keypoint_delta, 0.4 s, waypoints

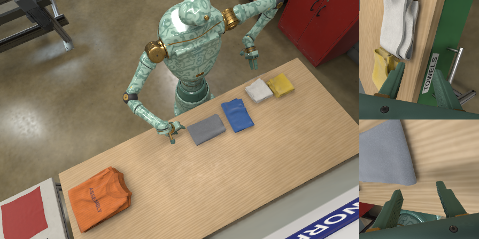R -117 1290 418, 40 89 19, -81 45 -39, 55. L 438 1337 909, 24 62 -75, -27 78 56, 46. Base. Camera 2189, -9 93 36, 100 9 0

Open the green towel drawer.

R550494490489511495485502493 L502558545527488494522481502 B500500500
